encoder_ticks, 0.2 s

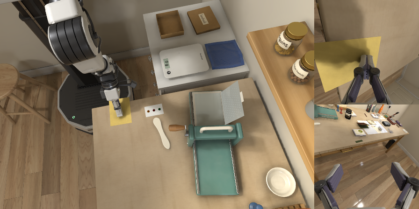R joints 121 16 121 125 -59 -33, 577 -179 344, 65 64 -41, 75 -51 41, 96. L joints 79 5 108 -4 65 88, 438 279 17, 58 1 -81, 81 1 58, 0. Torso joints 822. Camera 817 451 869, -41 0 -91, 17 98 -8
3428,2236,3427,3466,1372,1671,96,2949,2110,3279,2004,2784,3055,0,822

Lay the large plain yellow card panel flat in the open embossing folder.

3428,2235,3427,3467,1372,1672,96,2939,2111,3292,2003,2797,3051,0,822
